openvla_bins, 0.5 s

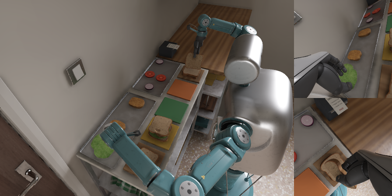R 318 -278 1260, -23 97 3, 28 4 96, 4, tips 15 38 125, 21 57 125, 4 57 125. L -142 190 832, 4 70 71, 49 61 -62, 30, tips 15 -24 124, 21 -69 125, 4 -69 126. Base. Camera 864, -4 -70 -71

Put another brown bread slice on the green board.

122 138 120 128 128 128 8 128 128 128 128 128 128 128 128 128 121 132 134 127 116 116 85 128 128 128 128 128 128 128 127 128 128 128 128
